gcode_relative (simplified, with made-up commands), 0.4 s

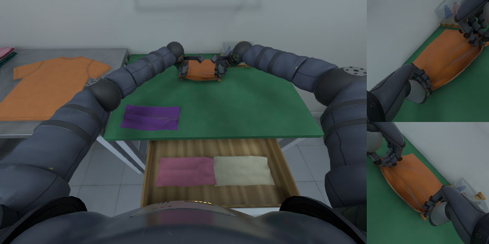R 727 -186 776, 2 1 -100, 97 23 2, 0, tips 14 37 122, 21 49 125, 3 54 124, -13 47 122, -27 49 110. L 732 -6 772, 1 -1 -100, -98 21 -1, 0, tips 17 -45 117, 20 -58 122, 4 -55 121, -12 -62 122, -28 -88 110. Base. Head 0 57. Camera 119 0 1264, 54 0 -84, 0 -100 0

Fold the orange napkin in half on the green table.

T2 G91 G1 X-0.7 Y0.1 Z-2.2
T2 M100 (thumb) -0.2 -5.4 -1.7
T2 M100 (index) 0.3 5.9 -0.9
T2 M100 (middle) 0.5 6.0 -1.2
T2 M100 (ring) 0.0 6.6 0.1
T2 M100 (little) -0.1 1.0 -0.5
